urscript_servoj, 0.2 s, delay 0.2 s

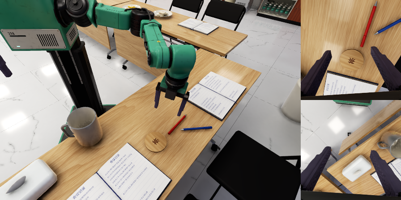R joints 119 20 -96 82 -64 98 -118, 391 6 1051, 0 0 -100, 0 100 0, 80. L joints 49 81 -44 80 86 -98 -27, 395 533 875, -6 -6 -100, 40 91 -8, 80. Torso joints 692. Camera 788 441 1337, -69 4 -72, 5 100 1
servoj([2.0703, 0.3562, -1.6687, 1.4302, -1.1182, 1.7127, -2.0588]) # right
rq_move(0) # right
servoj([0.8616, 1.4088, -0.7737, 1.3933, 1.5056, -1.7092, -0.4739]) # left
rq_move(0) # left
set_torso([0.692])

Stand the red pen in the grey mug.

servoj([2.0724, 0.3549, -1.6676, 1.4290, -1.1164, 1.7151, -2.0578]) # right
servoj([1.1434, 1.2579, -1.1574, 1.2617, 1.3455, -1.6704, -0.7225]) # left
